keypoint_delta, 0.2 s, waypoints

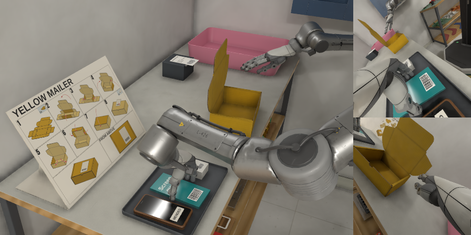R 390 635 1368, -14 99 1, -99 -14 6, 40, tips 30 104 101, 29 155 105, 5 166 110, -19 157 105. L 32 710 794, 0 100 1, -48 1 -88, 81, tips 11 -2 134, 25 -99 135, 6 -100 135, -11 -100 131. Base. Camera 1512, 1 52 86, 100 -2 0

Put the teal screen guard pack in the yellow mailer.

R500500500505501500496499500t500500501i500500500m500499501r500499500 L503500506502500503498500495t500500500i500500500m500500500r500500500 B500500500
